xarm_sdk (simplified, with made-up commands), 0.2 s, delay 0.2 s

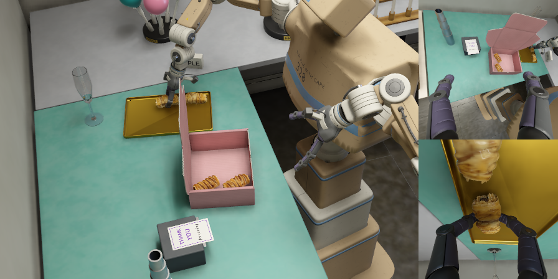R 409 -504 32, 32 -14 -94, 40 92 0, 32, tips 0 -25 146, 0 24 146. L 308 239 452, 48 -47 -74, -42 -87 27, 126, tips 0 75 146, 0 -74 147. Base. Camera 902 1130 1628, -25 -63 -73, -90 44 -7
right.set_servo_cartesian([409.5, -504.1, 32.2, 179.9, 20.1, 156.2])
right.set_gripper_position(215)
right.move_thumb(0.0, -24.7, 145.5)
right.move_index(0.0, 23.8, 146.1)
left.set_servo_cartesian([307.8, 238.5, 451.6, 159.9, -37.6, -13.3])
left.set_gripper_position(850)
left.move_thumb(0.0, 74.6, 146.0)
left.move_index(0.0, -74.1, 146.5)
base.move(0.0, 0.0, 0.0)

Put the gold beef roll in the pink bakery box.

right.set_servo_cartesian([386.8, -466.6, 105.5, 180.1, 17.3, 159.4])
right.set_gripper_position(114)
right.move_thumb(0.0, -23.4, 144.7)
right.move_index(0.0, 19.8, 145.1)
left.set_servo_cartesian([307.4, 238.3, 451.7, 159.9, -37.7, -13.2])
base.move(0.2, -0.2, 0.0)
